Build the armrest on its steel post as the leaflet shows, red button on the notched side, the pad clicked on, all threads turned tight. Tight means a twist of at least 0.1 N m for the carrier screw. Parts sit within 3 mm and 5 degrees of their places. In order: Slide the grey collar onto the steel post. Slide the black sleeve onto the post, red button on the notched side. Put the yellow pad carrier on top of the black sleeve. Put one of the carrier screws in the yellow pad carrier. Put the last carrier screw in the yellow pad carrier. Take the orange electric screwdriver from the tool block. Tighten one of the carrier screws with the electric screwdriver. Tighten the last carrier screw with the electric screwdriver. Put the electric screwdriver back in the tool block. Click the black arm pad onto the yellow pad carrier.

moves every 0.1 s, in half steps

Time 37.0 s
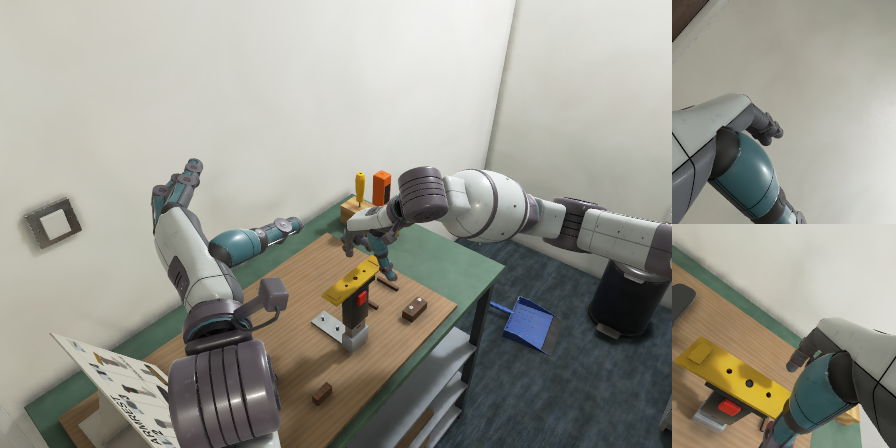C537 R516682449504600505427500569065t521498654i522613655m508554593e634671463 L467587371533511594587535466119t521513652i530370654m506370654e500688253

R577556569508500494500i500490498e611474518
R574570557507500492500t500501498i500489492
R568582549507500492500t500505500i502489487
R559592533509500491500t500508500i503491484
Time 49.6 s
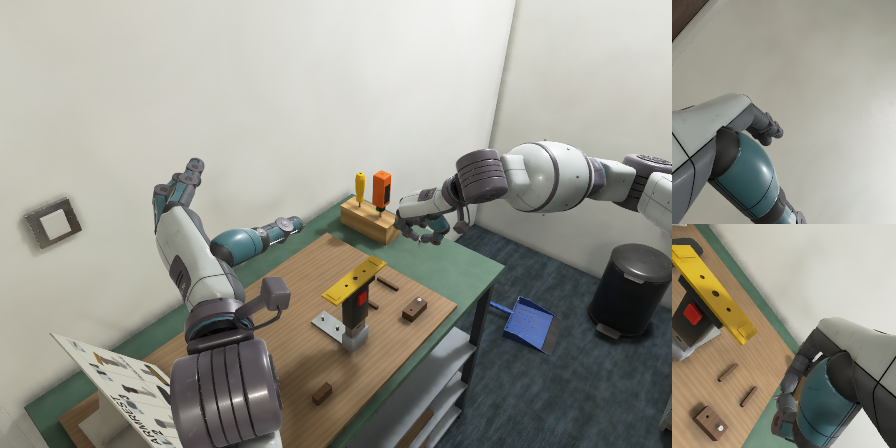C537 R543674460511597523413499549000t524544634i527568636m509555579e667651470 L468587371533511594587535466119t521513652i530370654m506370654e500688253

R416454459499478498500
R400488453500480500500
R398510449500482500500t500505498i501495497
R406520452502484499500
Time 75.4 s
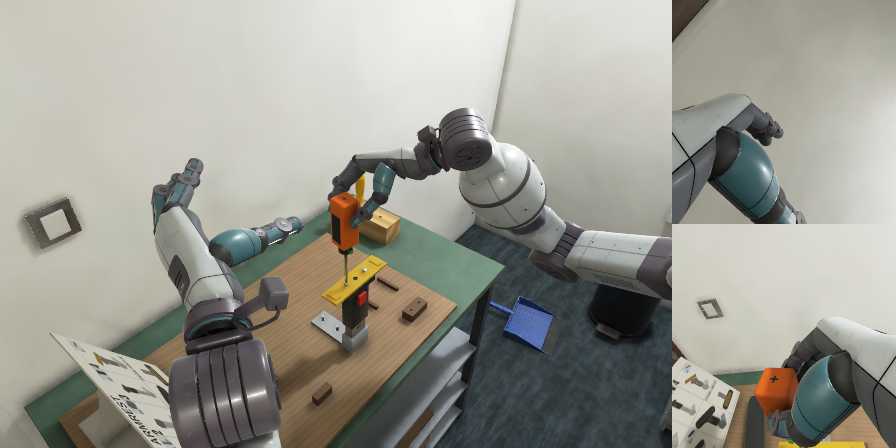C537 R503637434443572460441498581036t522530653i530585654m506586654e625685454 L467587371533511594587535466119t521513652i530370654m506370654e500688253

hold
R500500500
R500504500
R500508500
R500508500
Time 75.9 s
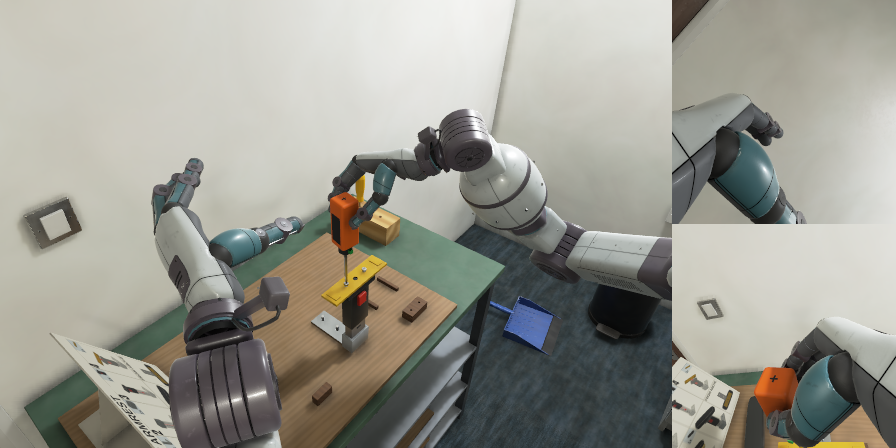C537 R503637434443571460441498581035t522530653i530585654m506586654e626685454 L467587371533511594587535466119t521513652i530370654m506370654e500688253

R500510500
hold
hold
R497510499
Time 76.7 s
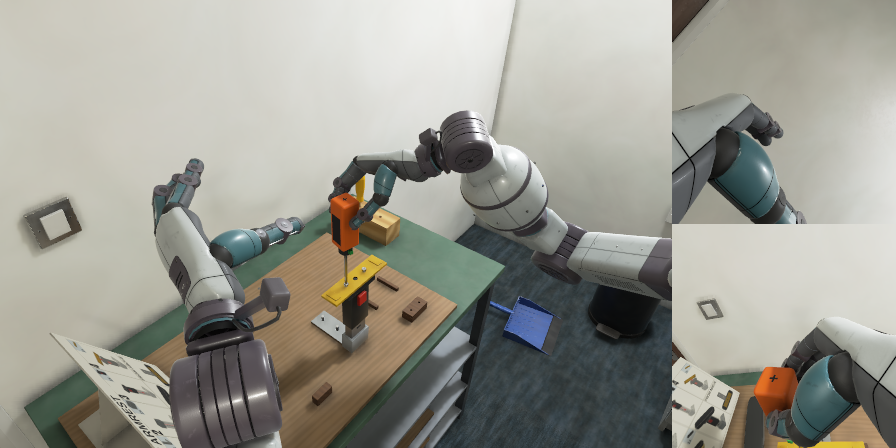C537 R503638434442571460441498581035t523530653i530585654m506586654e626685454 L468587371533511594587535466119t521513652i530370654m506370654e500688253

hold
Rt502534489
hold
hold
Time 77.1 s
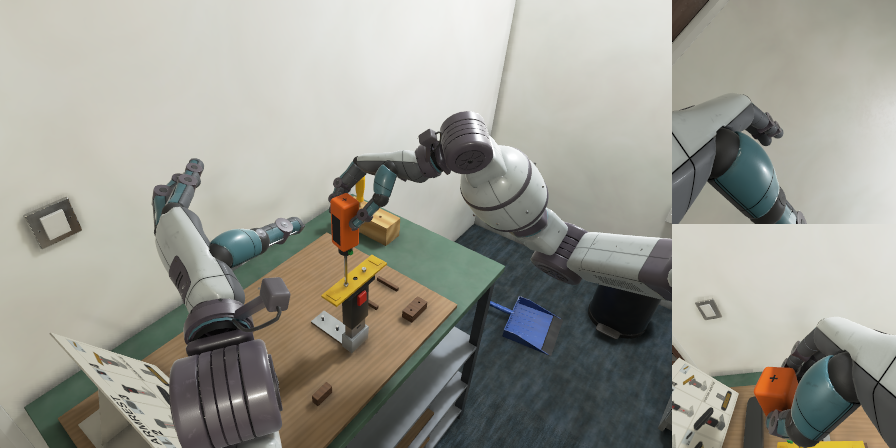C537 R503638434442571461442498581035t523530653i530585654m506586654e626686454 L468587371533511594587535466119t521513652i530370654m506370654e500688253

hold
R499510498
hold
hold
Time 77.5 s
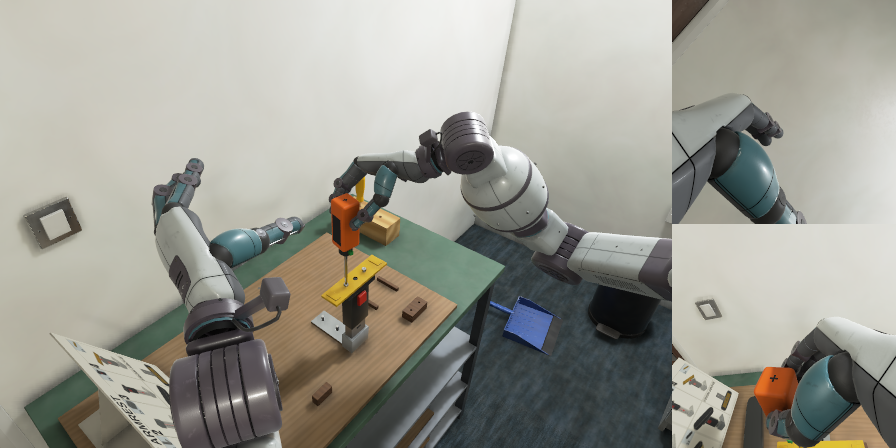C537 R503638434442571461442498581035t523530653i530585654m506586654e626686454 L468587371533511594587535466119t521513652i530370654m506370654e500688253

hold
hold
R497510499
R497510499499502498500
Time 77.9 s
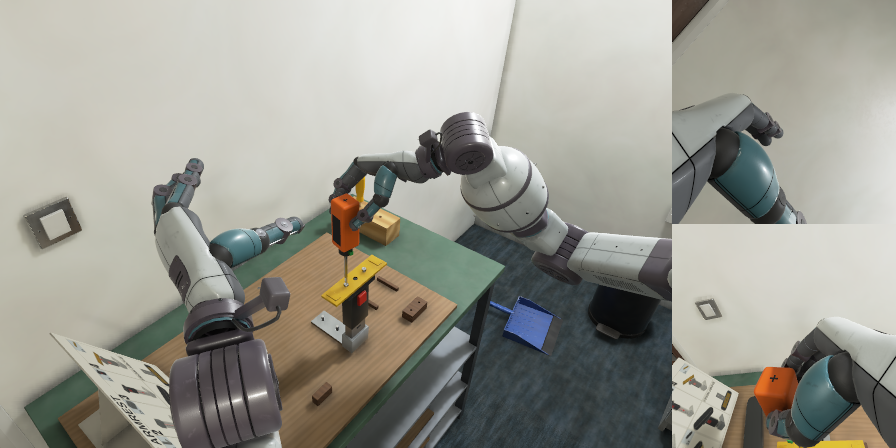C537 R503638434442571461442498581035t523530653i530585654m506586654e626686454 L468587371533511594587535466119t521513652i530370654m506370654e500688253

hold
hold
hold
R497510499t501533489
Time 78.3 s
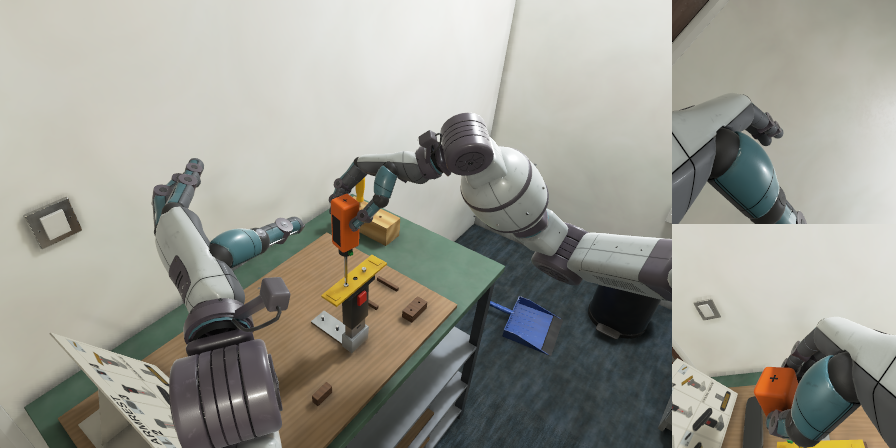C537 R503638434442571461443498582035t523530653i530585654m506586654e626686454 L468587371533511594587535466119t521513652i530370654m506370654e500688253

hold
hold
R497510499
hold
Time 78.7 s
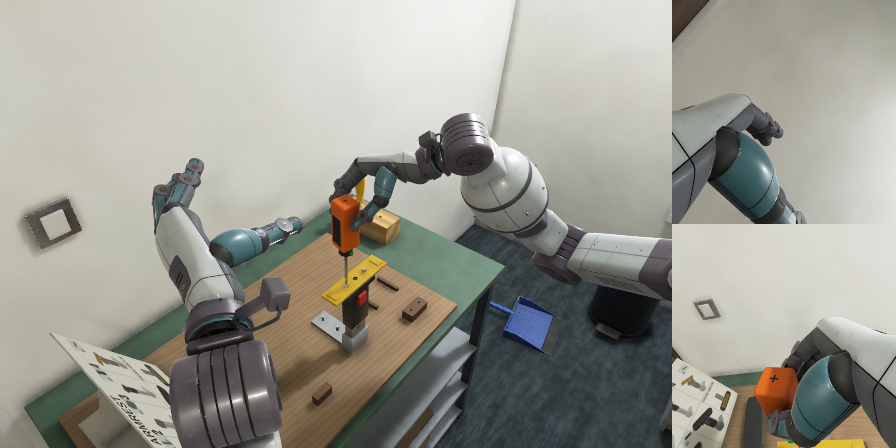C537 R503639434442571461443498582035t522530653i530585654m506586654e626686454 L468587371533511594587535466119t521513652i530370654m506370654e500688253

hold
R497510499499502498500
hold
R497510499
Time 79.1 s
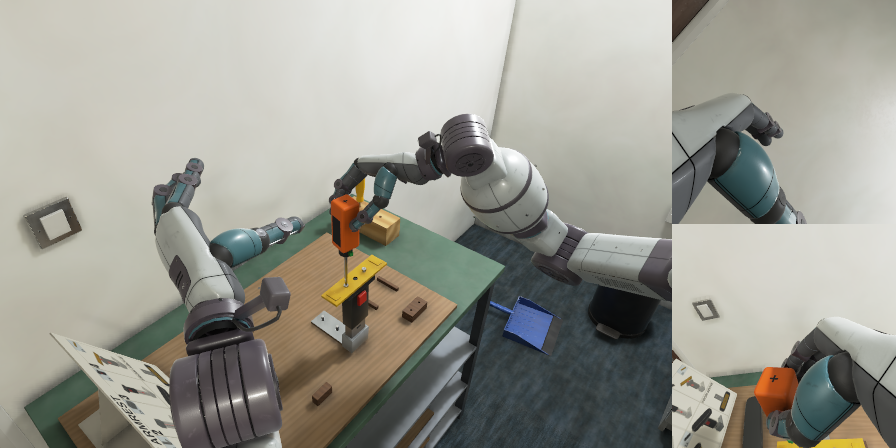C537 R503639434441571461443498582035t522530653i530585654m506586654e626686453 L468587371533511594587535466119t521513652i530370654m506370654e500688253

hold
hold
R498510501
hold
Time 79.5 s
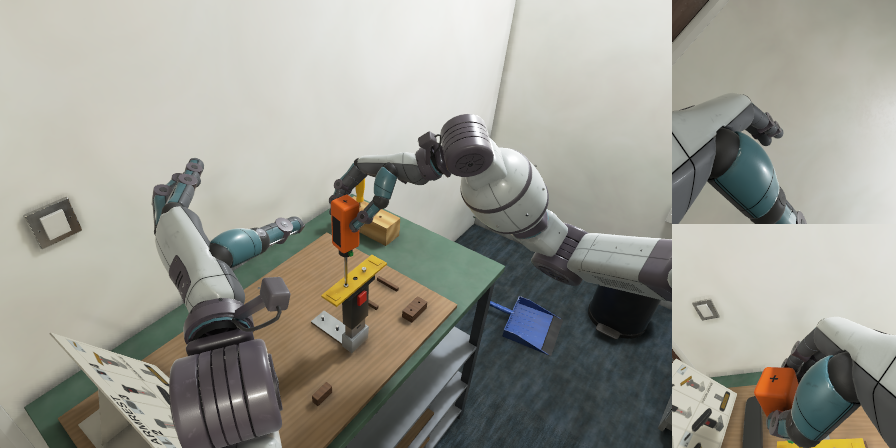C537 R503639434441571461443498582035t522530653i530585654m506586654e626686453 L468587371533511594587535466119t521513652i530370654m506370654e500688253

hold
R498512501
R498512501499502498500
hold
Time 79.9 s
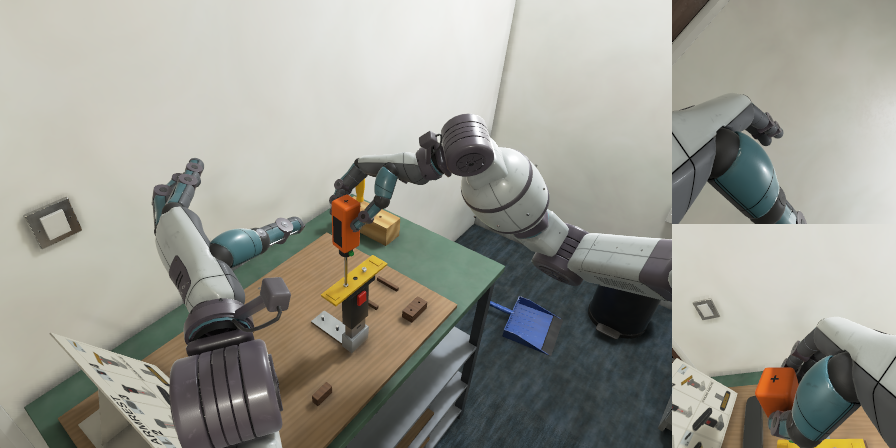C537 R503639434442571461443498582035t520530652i530585654m507587655e627686453 L468587371533511594587535466119t521513652i530370654m506370654e500688253

R496510500
R499500503500500500500m500486495
hold
Rt509531491m500483494
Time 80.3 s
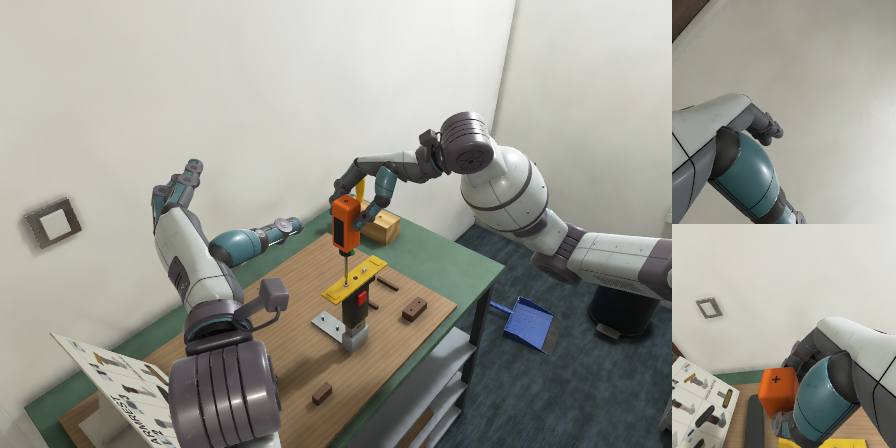C537 R503638434443571460441499581036t517531652i530586655m507589655e626686454 L467587371533511594587535466119t521513652i530370654m506370654e500688253

hold
hold
R496502506501480502500
R495502509500460500500t510531491
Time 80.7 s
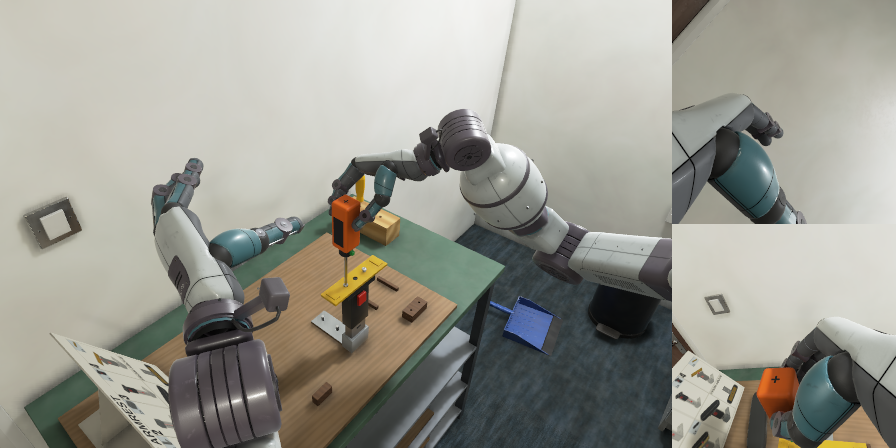C537 R503639434447571454433499574036t520530652i530585654m507587655e627686454 L467587371533511594587535466119t521513652i530370654m506370654e500688253

R496498511500462500500
R498496505501474502500
R500492500501484502500t506534490i499479494m500488496
R500488500500490500500
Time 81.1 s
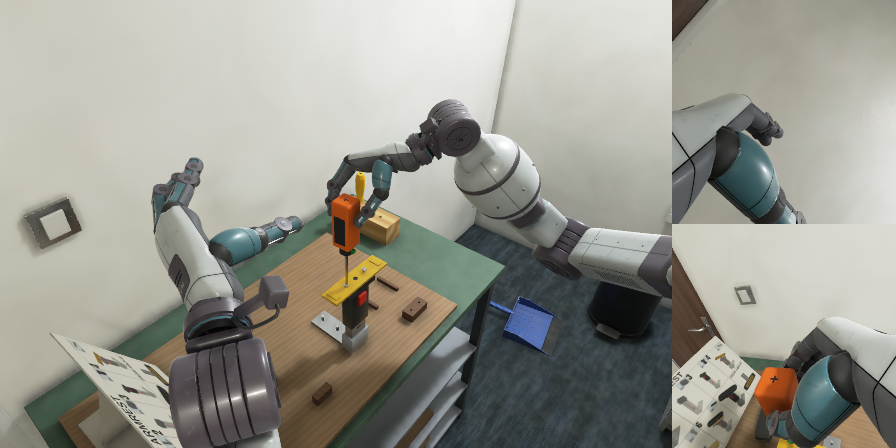C537 R503638435456571446421498561036t523529653i529585654m506585654e628684455 L467587371533511594587535466119t521513652i530370654m506370654e500688253

R500484500500494500500
R501486502500496500500
R501490502
hold
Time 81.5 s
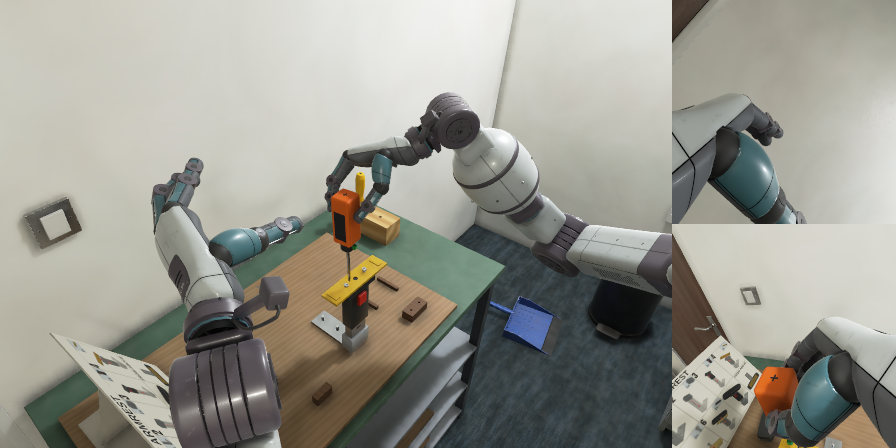C537 R503635435458572445419498559035t523530653i529586654m506585654e627682456 L467587371533511594587535466119t521513652i530370654m506370654e500688253

Rt503533490
hold
R503498501
R510494509500506500500
R519488518501516502500
R533488529502526504500
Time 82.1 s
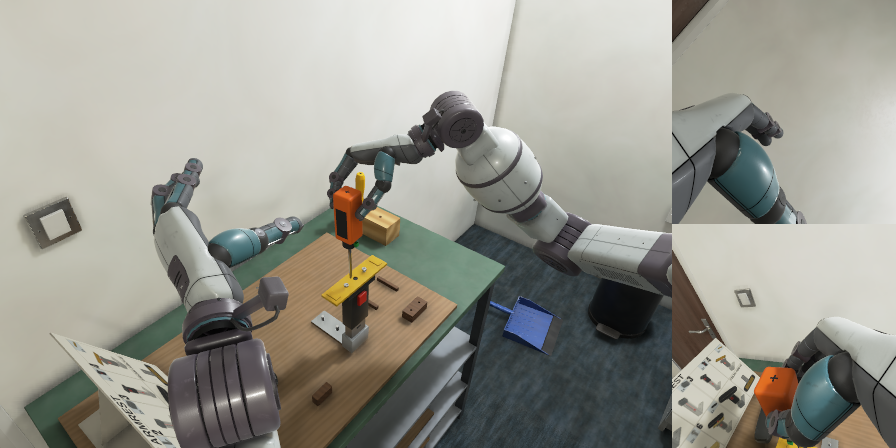C537 R505634437454572447423498563035t523530653i529586654m506585654e629681457 L467587371533511594587535466119t521513652i530370654m506370654e500688253

R541492534502530504500
R541496534503530503500t502533490
R535498530503526503500
R522508519501518502500
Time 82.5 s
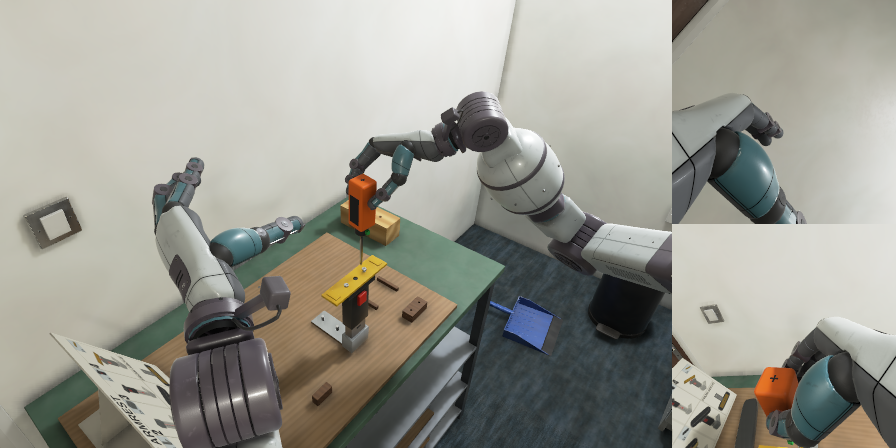C537 R512633444442571459438494578035t522530653i529586654m506585654e638682458 L468587371533511594587535466119t521513652i530370654m506370654e500688253

R508516507500508500500
R501512502
R500504500
hold
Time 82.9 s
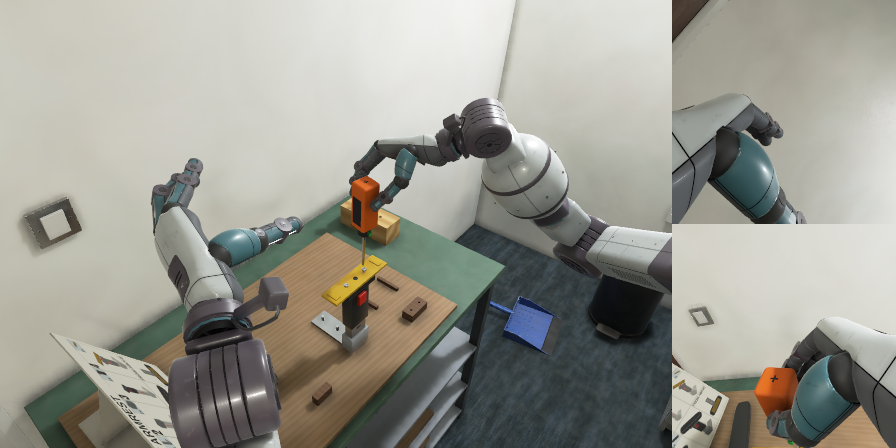C537 R513636445441571461441494580035t522529653i529585654m506585654e640684457 L467587371533511594587535466119t521513652i530370654m506370654e500688253

hold
R502498495
R505500491
hold
hold
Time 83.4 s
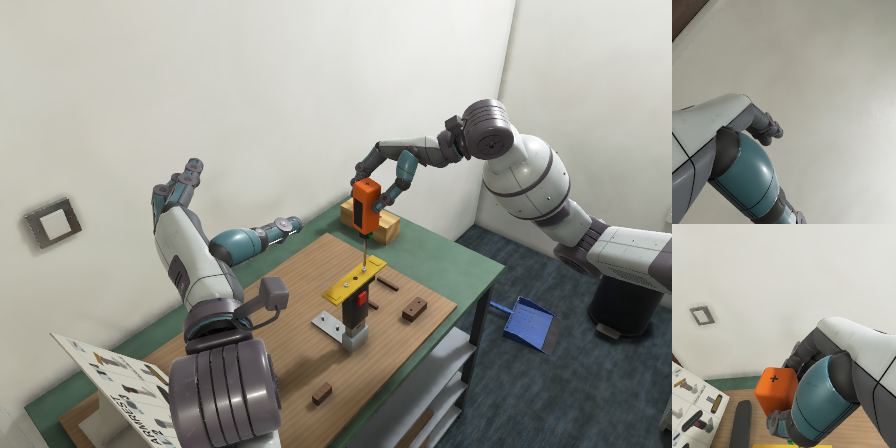C537 R514636444441571461440494580035t522529653i529585654m506585654e641684457 L467587371533511594587535466119t521513652i530370654m506370654e500688253

hold
R500500500
R500504500
R500506500
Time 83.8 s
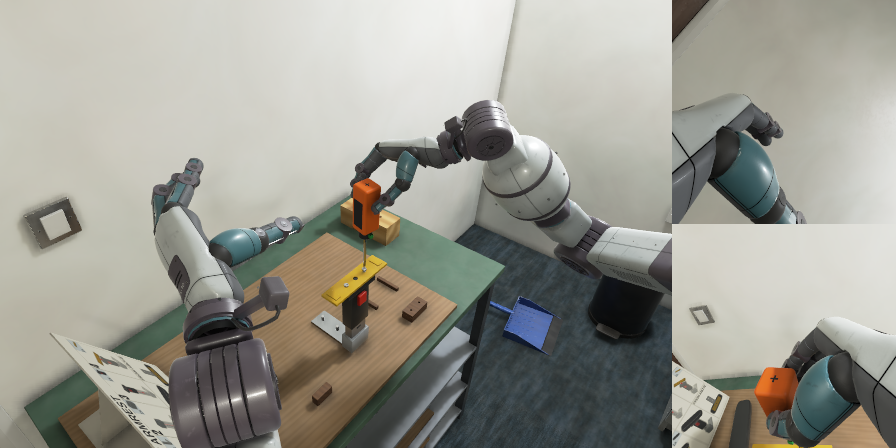C537 R514637444441571461440494580035t522529653i529585654m506585654e641684457 L467587371533511594587535466119t521513652i530370654m506370654e500688253

R500506500
hold
Rt502533490
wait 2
R502502499
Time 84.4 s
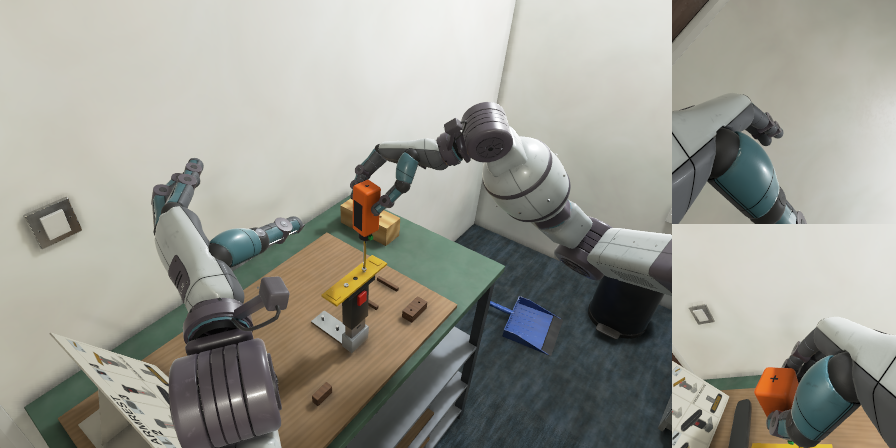C537 R514637444441571461440494580035t522529653i529585654m506586654e641685456 L467587371533511594587535466119t521513652i530370654m506370654e500688253

R502506499
R500508500
R500510500
R498510501
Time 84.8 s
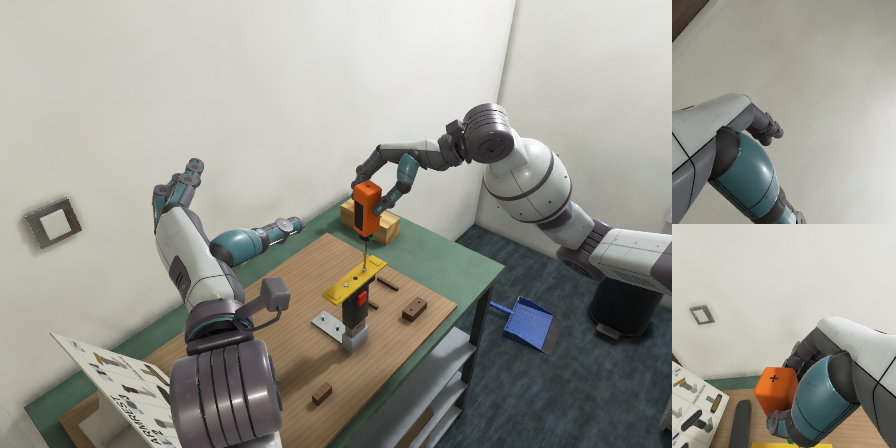C537 R514637444441571461441494580035t522530653i529585654m506586654e642685456 L468587371533511594587535466119t521513652i530370654m506370654e500688253

R498510501499502498500
hold
hold
hold
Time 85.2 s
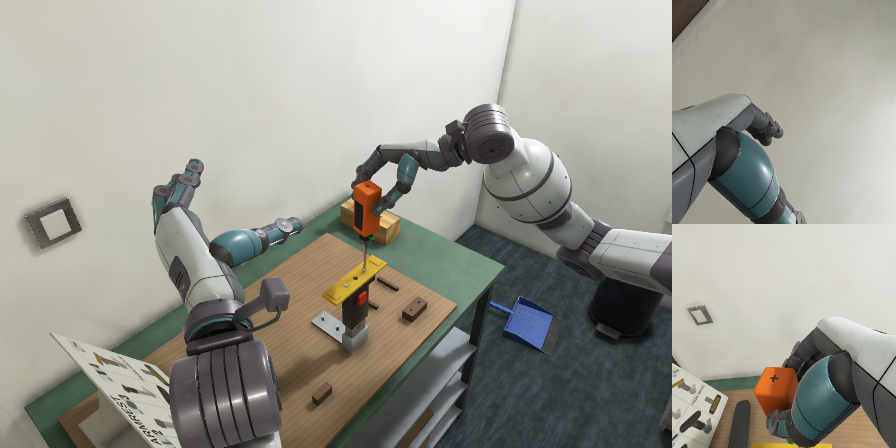C537 R514638444440571462441494581035t522530653i529585654m506585654e642685456 L468587371533511594587535466119t521513652i530370654m506370654e500688253

R497510499t500533490
hold
hold
R498510501
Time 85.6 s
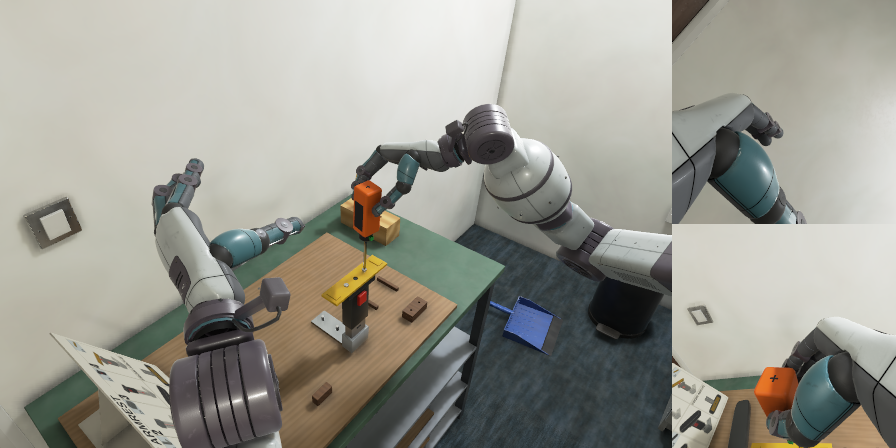C537 R514638444440571462441494581035t522530653i529585654m506586654e642685456 L468587371533511594587535466119t521513652i530370654m506370654e500688253

hold
hold
hold
R497510499499502498500
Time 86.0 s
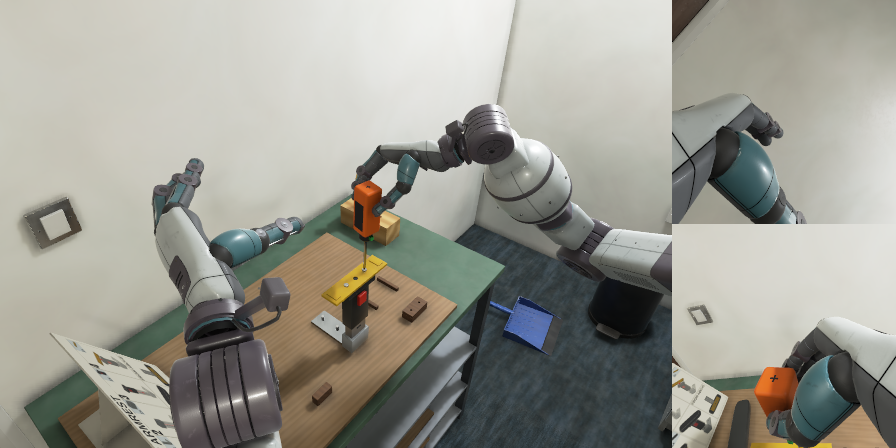C537 R514638444440571462441494581035t522530653i529585654m506586654e642685456 L468587371533511594587535466119t521513652i530370654m506370654e500688253

hold
R497510499
hold
hold
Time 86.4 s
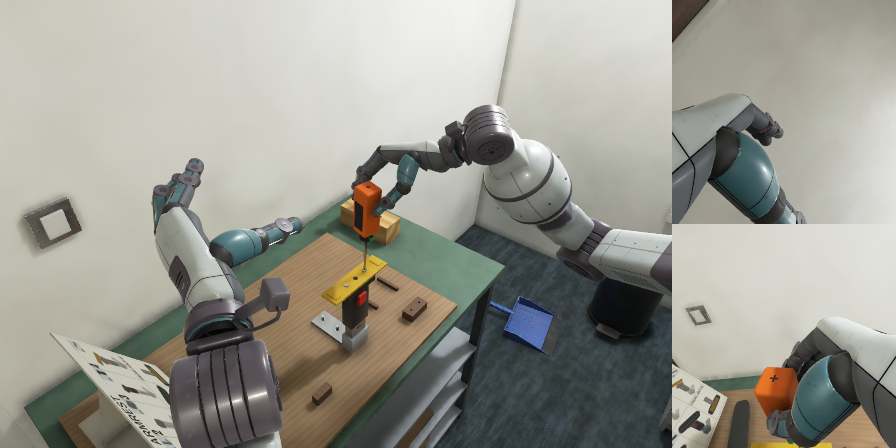C537 R514638444440571462442494581035t522530653i529585654m506586654e642685456 L468587371533511594587535466119t521513652i530370654m506370654e500688253

hold
R497512499
hold
R498510501
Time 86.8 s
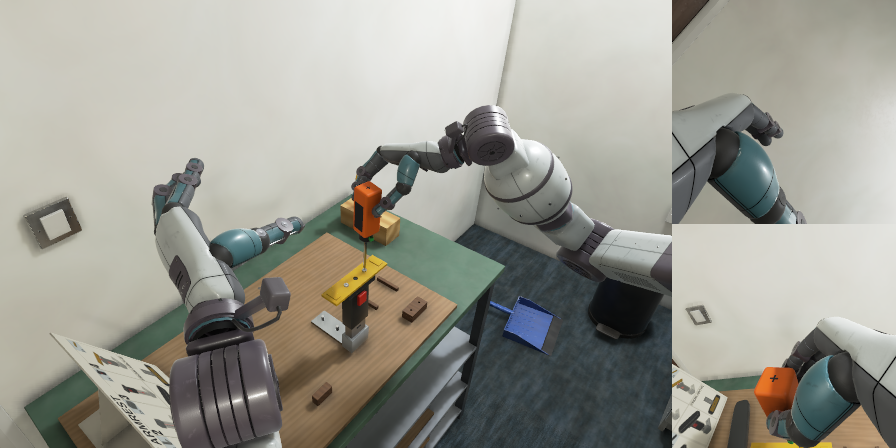C537 R514638444440571462442494581035t522530653i529585654m506586654e642685456 L468587371533511594587535466119t521513652i530370654m506370654e500688253

hold
hold
R497510499499502498500
R497510499
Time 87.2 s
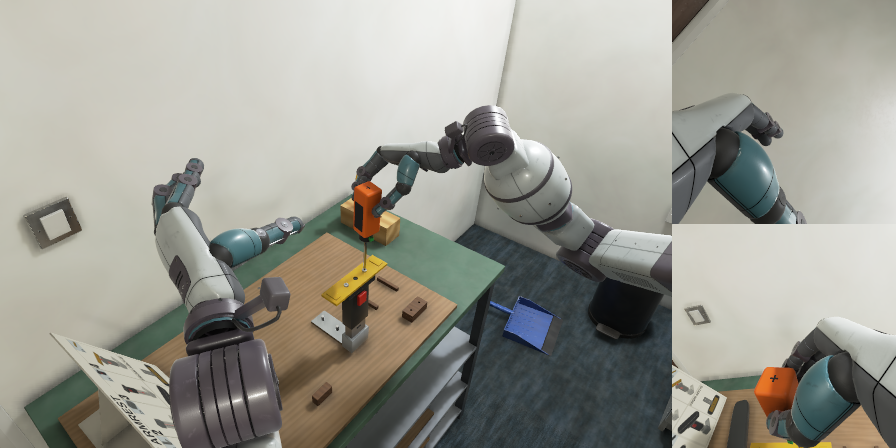C537 R514638444440571463443494582035t522530653i529585654m506586654e642685456 L468587371533511594587535466119t521513652i530370654m506370654e500688253

hold
hold
hold
R497512499
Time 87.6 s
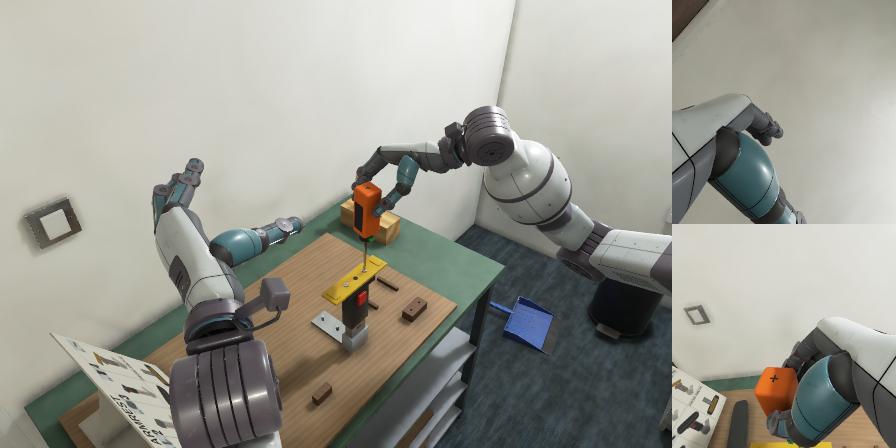C537 R514638444440571463443494582035t522530653i529585654m506586654e642685456 L468587371533511594587535466119t521513652i530370654m506370654e500688253

hold
R497510499
hold
hold
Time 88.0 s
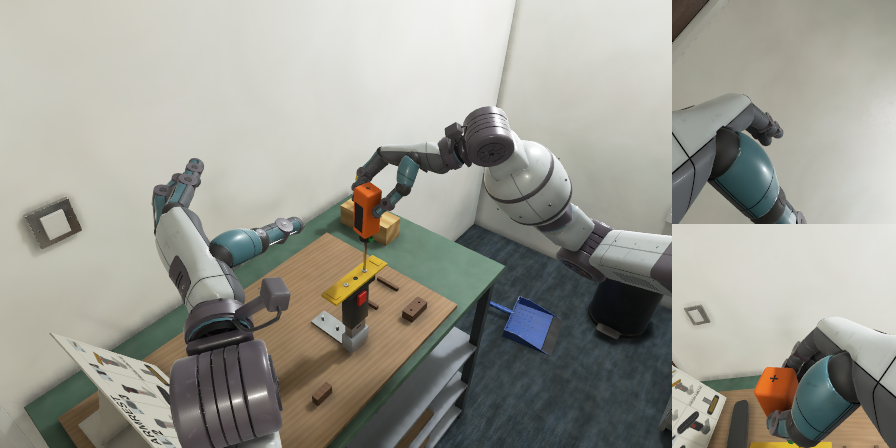C537 R514639444440571463443494582035t522530653i529585654m506586654e642686455 L468587371533511594587535466119t521513652i530370654m506370654e500688253

R498510501500502500500
hold
R497510499t499533490i500478494
hold
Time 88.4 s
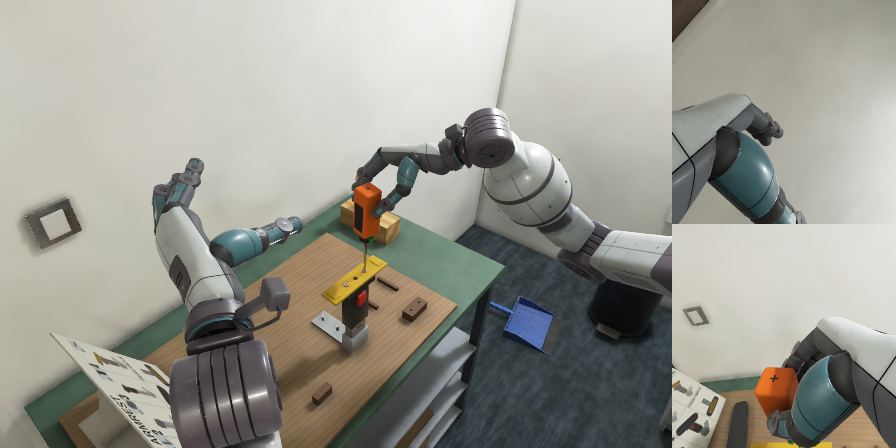C537 R514639444439570463443494582035t522530653i530585654m506586654e642686455 L468587371533511594587535466119t521513652i530370654m506370654e500688253

R497510499
hold
R498512501
R496512502501502497500
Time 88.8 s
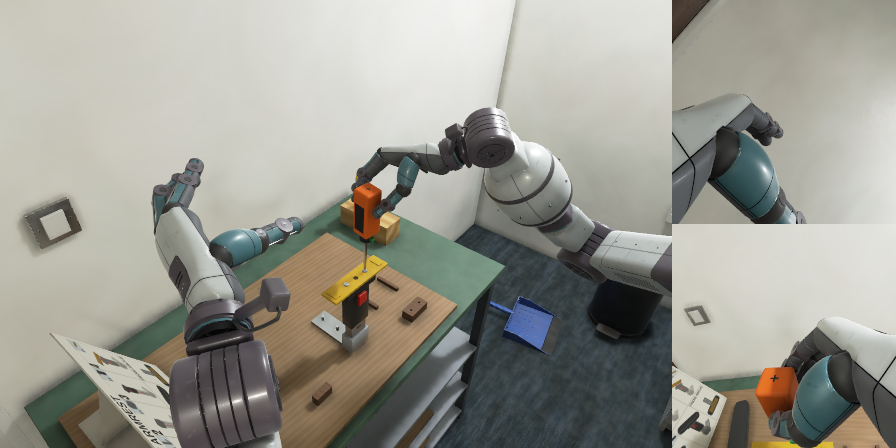C537 R514639444440570463443494582036t519531652i530586655m506588655e642686455 L468587371533511594587535466119t521513652i530370654m506370654e500688253

Rt502532490m500486495
R499500503500500500500
Rt505530491m500483493
hold
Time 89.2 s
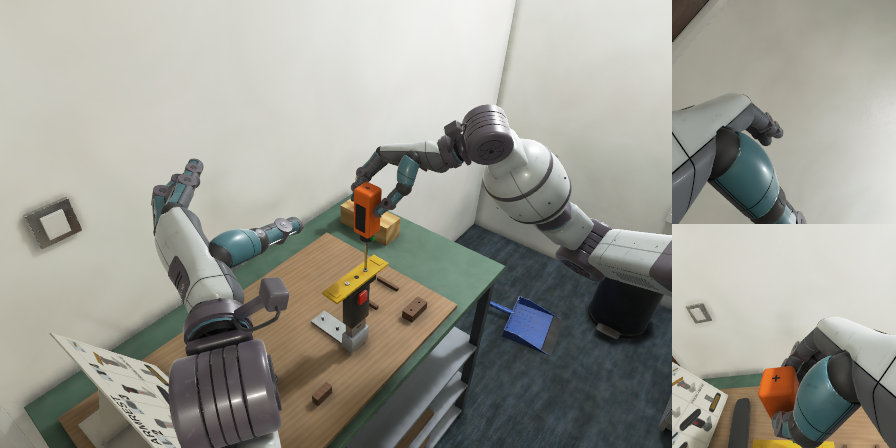C537 R514638444441571461441495581036t517532652i530586655m506590656e642685456 L467587371533511594587535466119t521513652i530370654m506370654e500688253

hold
Rt508529492i499477492m500482493
R499504503501492502500
R496502506501466502500
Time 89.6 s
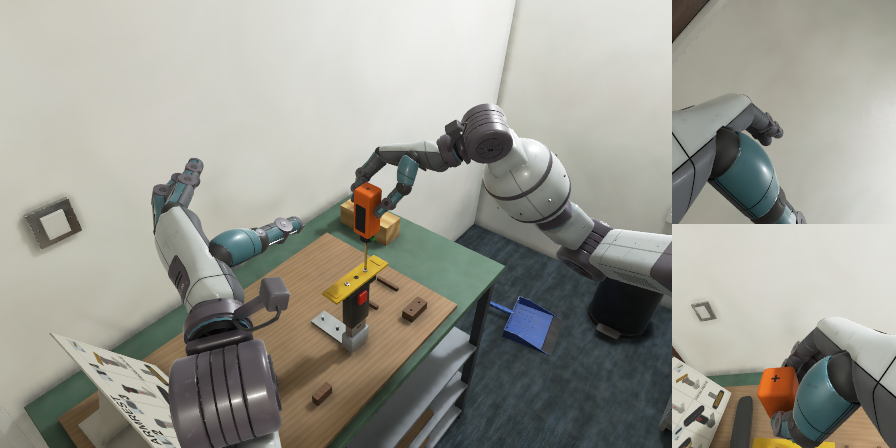C537 R514639444443571457436495577036t518531652i530586655m506588655e642685456 L467587371533511594587535466119t521513652i530370654m506370654e500688253

R498500510503454501500
R498498510501464502500t506532490i500478493m500485495
R500494504501478502500
R500490500501486502500t504534489i500480494m501488496
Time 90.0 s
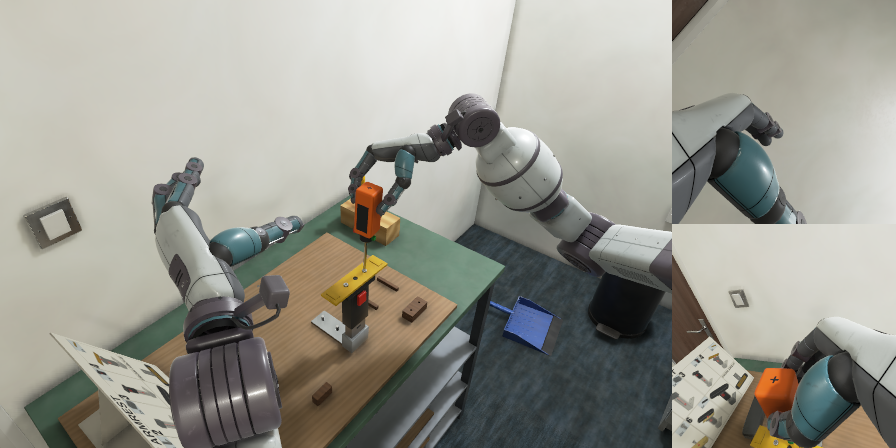C537 R514638445455571446420494559036t521529653i530585654m505585654e643683457 L467587371533511594587535466119t521513652i530370654m506370654e500688253

R500486500501490502500
R500484500500494500500
R500486500
R501492502
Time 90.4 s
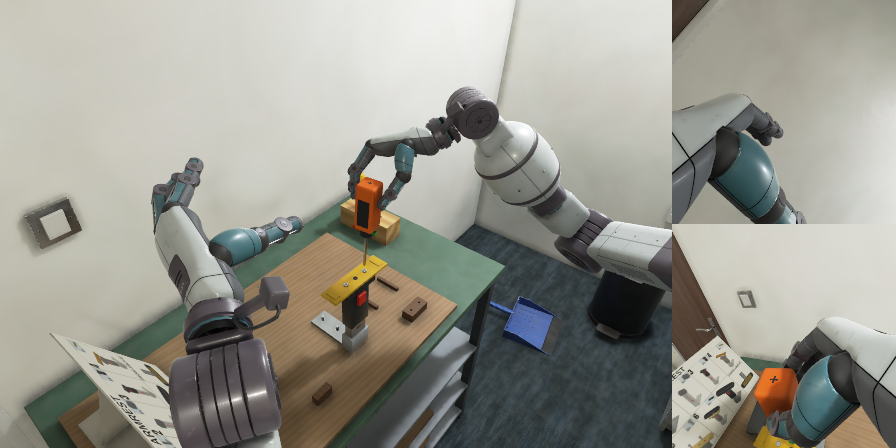C537 R514635445457571444418494556036t521529653i530585654m506586654e641681458 L467587371533511594587535466119t521513652i530370654m506370654e500687253

hold
hold
R500498500500498500500
hold
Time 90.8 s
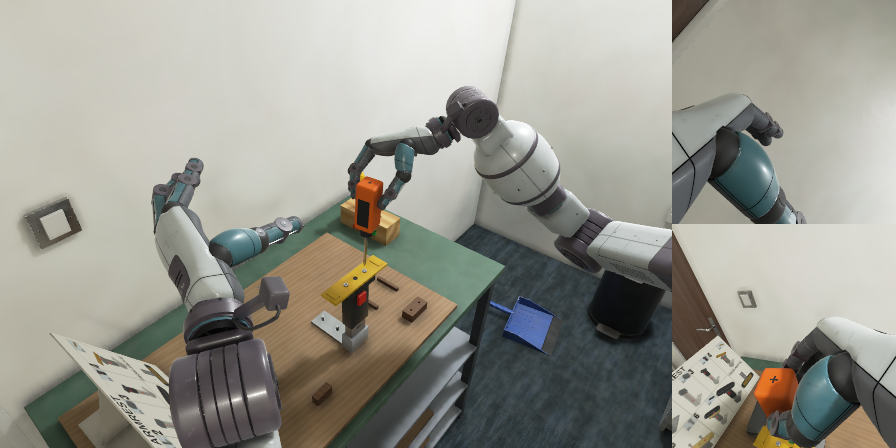C537 R514635445457571444417494556036t521529653i530585654m506586654e641681459 L467587371533511594587535466119t521513652i530370654m506370654e500688253

hold
R501492508500512500500
R504486518498526501500
R505488531498542501500
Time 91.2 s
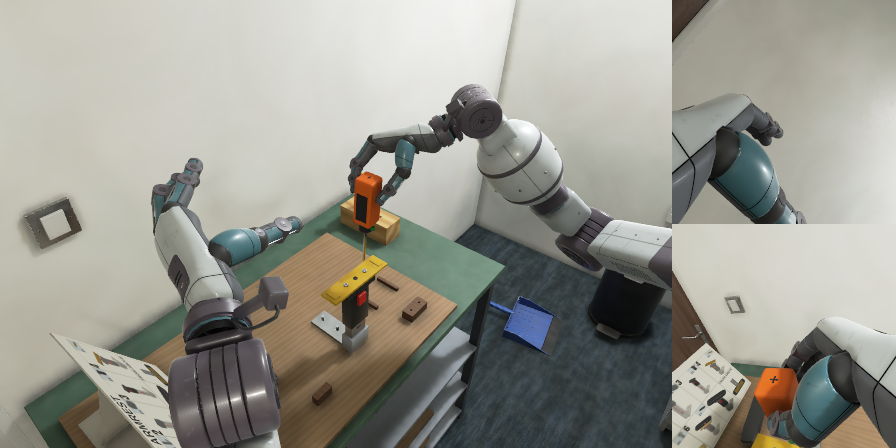C537 R514634447453571447422495563036t521529653i530585654m506586654e642680459 L467587371533511594587535466119t521513652i530370654m506370654e500688253

R504498542498556501500
R504504553498562501500
R505510561498564501500e496508495
R510520577500564500500e494512492
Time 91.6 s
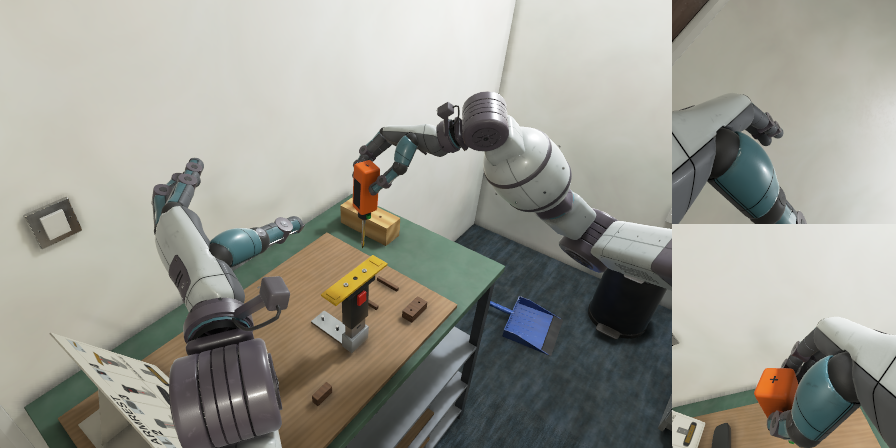C537 R515634459434569470455496589036t521529653i530585654m506586654e644681459 L468587371533511594587535466119t521513652i530370654m506370654e500688253

R515530592500564500500e499512492
R520536603500558500500e506510493
R523544606499552498500e510510493
R525546609499546498500e512510492
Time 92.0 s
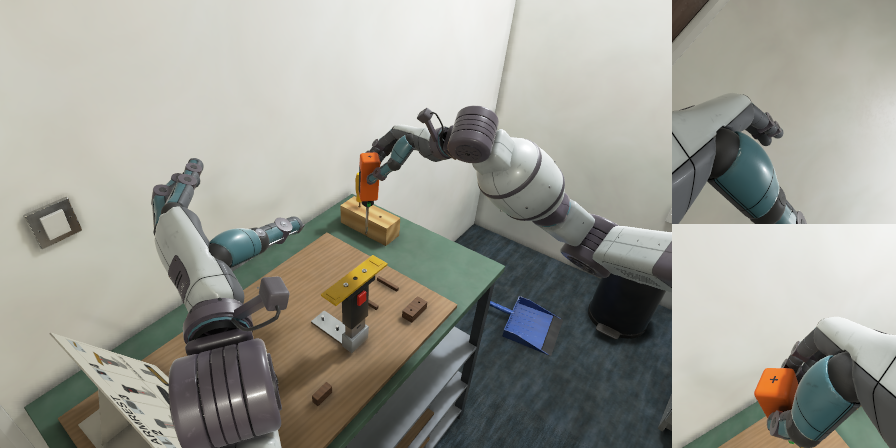C537 R519643484428569501499497600036t521529653i530585654m506586654e645683457 L467587371533511594587535466119t521513652i530370654m506370654e500688253

R525546609500542500500e510510493
R525550609500540500500t505534490e506512495
R524550608499540498500e500510496
R525546609499540498500e491506495
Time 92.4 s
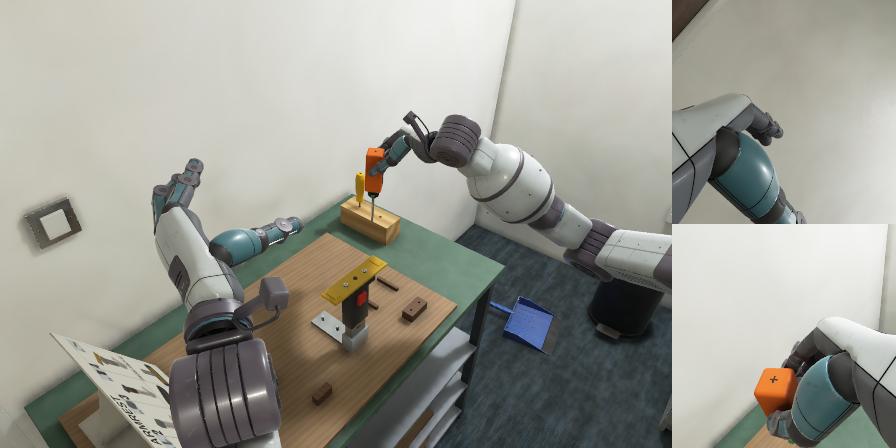C537 R523652504430569518524498597036t521529653i530585654m506585654e646686456 L467587371533511594587535466119t521513652i530370654m506370654e500688253

R525546609500540500500e485504496
R524548608500540500500e480506496
R524548608500540500500e471502498
R522546608500540500500e465498500
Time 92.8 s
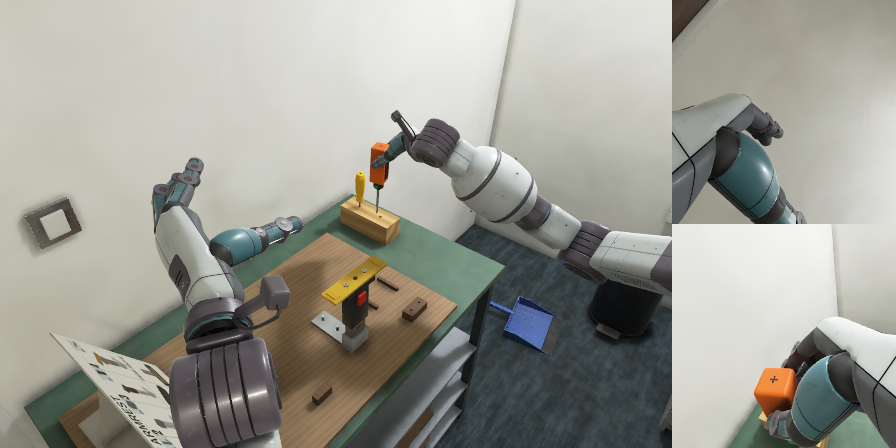C537 R530663531439569538553500585036t522529653i530585654m506585654e642686455 L467587371533511594587535466119t521513652i530370654m506370654e500687253

R523550606500540500500e461496500
R519546592500534500500e462496499
R515544572500526500500e467498499
R509544544501516497500e480504496
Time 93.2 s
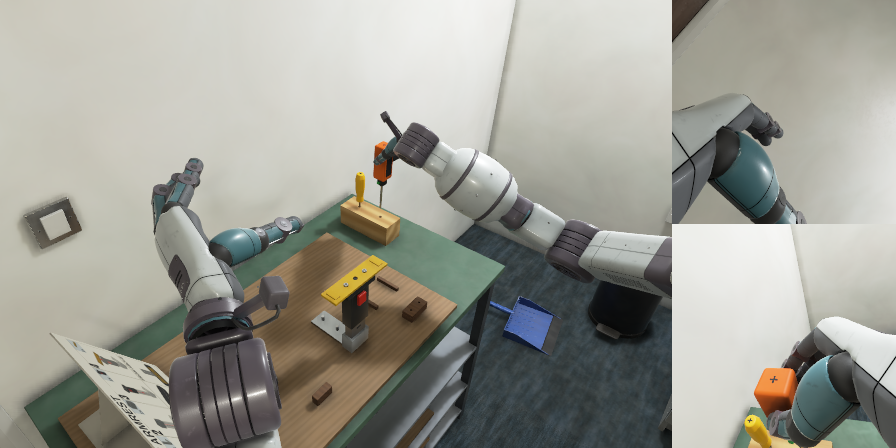C537 R534673550448570550570501571036t522529653i530585654m506585654e635686455 L467587371533511594587535466119t521513652i530370654m506370654e500688253

R505540520502508499500e493510494
R502522504
hold
hold
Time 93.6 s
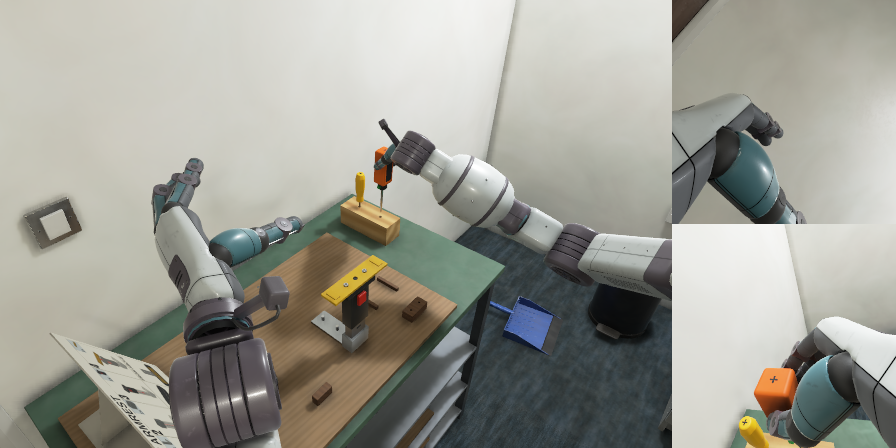C537 R534677551449569552571500570036t522529653i530585654m506585654e634687454 L467587371533511594587535466119t521513652i530370654m506370654e500688253

hold
R495508498498498496500
R492516497498494495500
R492522497
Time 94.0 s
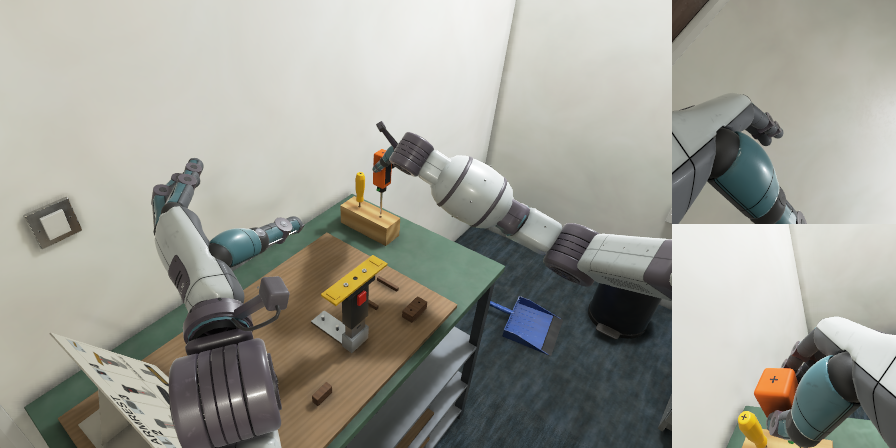C537 R533680551450571550570499572036t522529653i530585654m506585654e634687454 L467587371533511594587535466119t521513652i530370654m506370654e500688253

R497526499
R502530499
R502538499
R502550499e510514489
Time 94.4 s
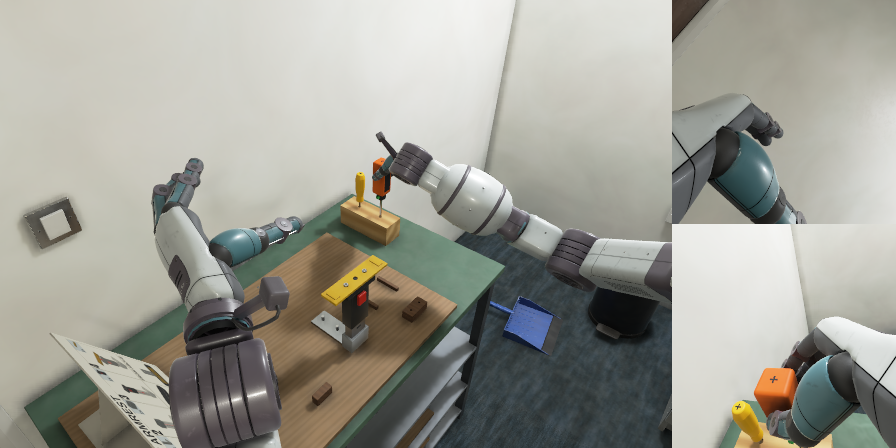C537 R533686551450571549570499572036t522529653i530585654m506585654e635690452 L467587371533511594587535466119t521513652i530370654m506370654e500688253

R502556499e510514489
R502548499e509512490
R501532497
R501512497
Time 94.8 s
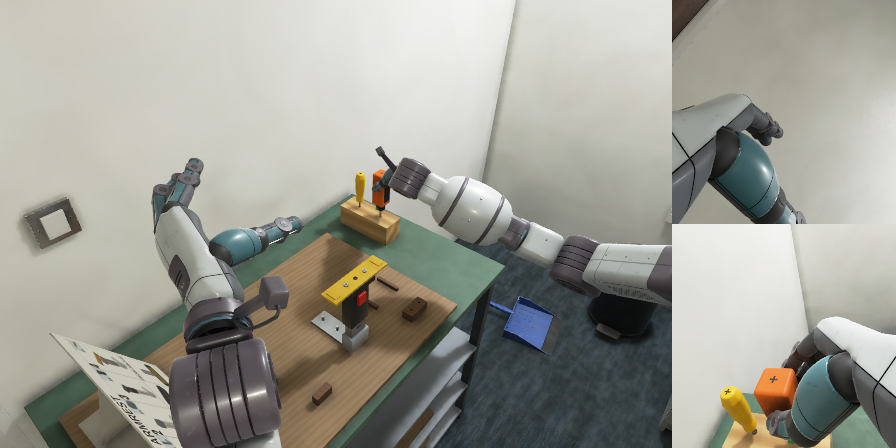C537 R533696551450571549570499572036t522529653i530585654m506585654e637692450 L467587371533511594587535466119t521513652i530370654m506370654e500687253

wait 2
R500498500
hold
R500500500t502518496i500490498m500494498
Rt499500500i500499500m500499500
Rt500499500i500501500m500501500
